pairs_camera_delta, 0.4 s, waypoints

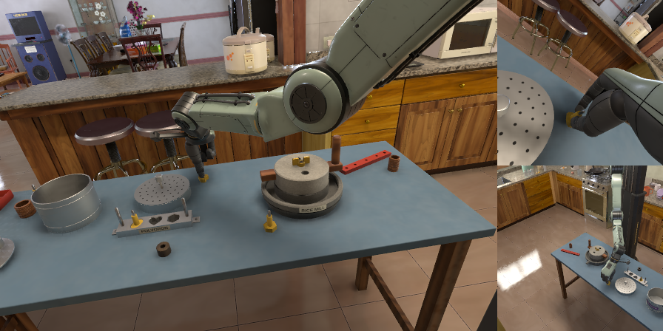R -144 12 900, 9 86 51, -9 -50 86, 0, tips 20 42 149, 21 70 150, 8 52 89, -13 49 79. Camera 479, -9 -87 -49

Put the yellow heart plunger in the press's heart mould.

position x=-1 y=-6 z=-3 grip=-1 thumb thumb_x=+2 thumb_y=+17 thumb_z=-6 index index_x=+3 index_y=-16 index_z=-6 middle middle_x=+0 middle_y=-1 middle_z=-7 ring ring_x=+0 ring_y=+0 ring_z=-6
